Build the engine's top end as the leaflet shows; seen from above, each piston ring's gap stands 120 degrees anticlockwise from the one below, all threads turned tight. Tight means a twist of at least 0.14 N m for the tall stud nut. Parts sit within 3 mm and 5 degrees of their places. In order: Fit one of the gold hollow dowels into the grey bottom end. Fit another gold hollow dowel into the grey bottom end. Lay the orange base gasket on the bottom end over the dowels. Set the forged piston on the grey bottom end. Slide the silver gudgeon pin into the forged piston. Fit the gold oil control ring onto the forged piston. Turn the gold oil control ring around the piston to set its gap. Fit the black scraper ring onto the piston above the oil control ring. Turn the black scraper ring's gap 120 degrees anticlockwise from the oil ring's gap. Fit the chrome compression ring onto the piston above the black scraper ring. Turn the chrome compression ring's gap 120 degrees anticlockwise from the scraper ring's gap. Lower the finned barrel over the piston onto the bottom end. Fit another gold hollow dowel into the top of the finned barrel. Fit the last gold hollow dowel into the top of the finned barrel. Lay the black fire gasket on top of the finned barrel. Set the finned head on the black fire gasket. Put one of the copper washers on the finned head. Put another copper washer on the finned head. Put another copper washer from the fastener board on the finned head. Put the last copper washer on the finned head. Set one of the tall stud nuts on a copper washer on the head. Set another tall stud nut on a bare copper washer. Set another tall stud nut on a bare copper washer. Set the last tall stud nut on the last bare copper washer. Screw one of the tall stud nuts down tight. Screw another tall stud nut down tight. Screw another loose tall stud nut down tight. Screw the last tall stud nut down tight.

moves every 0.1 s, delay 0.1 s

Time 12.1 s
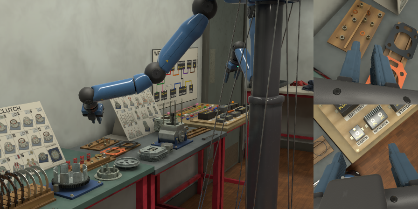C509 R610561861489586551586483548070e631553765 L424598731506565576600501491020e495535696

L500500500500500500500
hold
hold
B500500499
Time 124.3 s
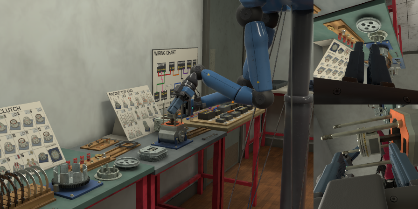C509 R526595789443500418500600501071e620559800 L512579692445577467548497412012e613561681

L498479474522494500500
L502486480517496500500
L506493488511498501500
L505498495506500501500
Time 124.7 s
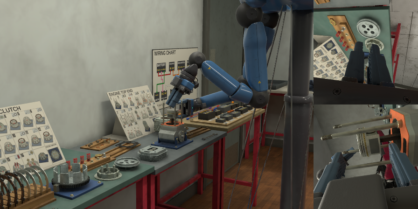C509 R526595789443501418500600501071e620559800 L512570681449585490556525421012e610562689

L502500498502500500500
hold
L500500500
hold
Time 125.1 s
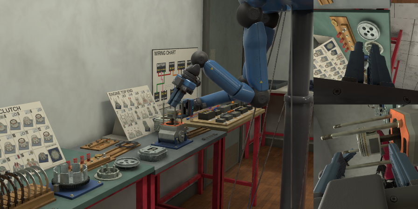C509 R526595789443500418500600501071e620559800 L513570680448585495556530423012e611562690

R500496500e500496500 L500496500e500496500
R501488500e500488500 L500488500e500488500
R501480500e500481500 L501481500e500481500
R500477500e500479500 L501478500e500479500
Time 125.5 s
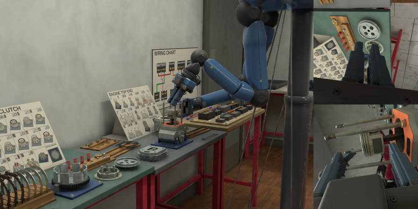C509 R526593789443501418500600501071e620556800 L513568680448585495556529423012e611559690

R500478499e500479500 L501478500e500479500
R500483499e499481501 L500483500e502481500
R500491500e499488501 L500491500e502489500
L500498500
